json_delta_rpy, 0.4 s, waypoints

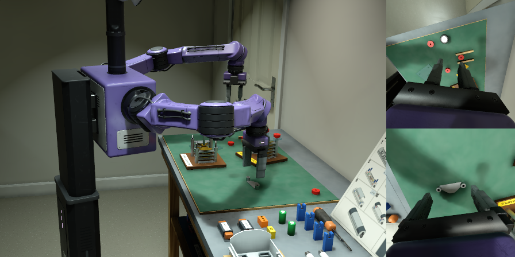R 413 -321 71, 0 0 -100, 13 99 0, 94. L 615 151 176, 0 0 -100, 79 -61 0, 38. Base. Camera -423 -1548 673, 42 85 -30, 90 -44 2

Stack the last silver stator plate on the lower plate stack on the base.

{"right": {"position": {"x": 0.4, "y": -0.2, "z": -41.9}, "rotation": {"roll": 0.1, "pitch": -0.4, "yaw": 0.0}}, "left": {"position": {"x": 0.2, "y": 0.0, "z": 0.0}, "rotation": {"roll": 0.0, "pitch": -0.1, "yaw": 0.1}}}
